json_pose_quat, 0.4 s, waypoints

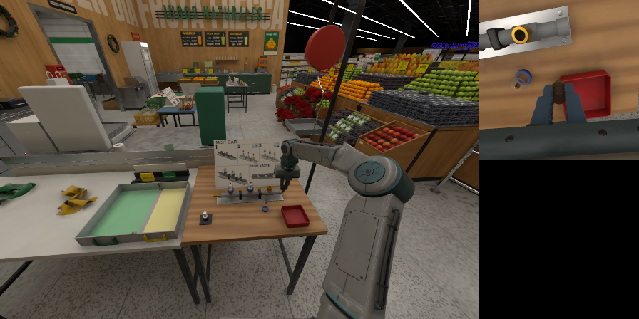R 632 -54 140, 0 0 -100, 3 -100 0, 14. Camera 13 152 691, 85 2 -53, 3 -100 0
{"arm": {"position": [0.632, -0.054, 0.140], "rotation": [0.002, -1.000, -0.014, 0.002], "gripper": 0.014}}

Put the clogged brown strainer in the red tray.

{"arm": {"position": [0.561, -0.108, 0.094], "rotation": [0.002, -0.999, 0.043, 0.005], "gripper": 0.009}}
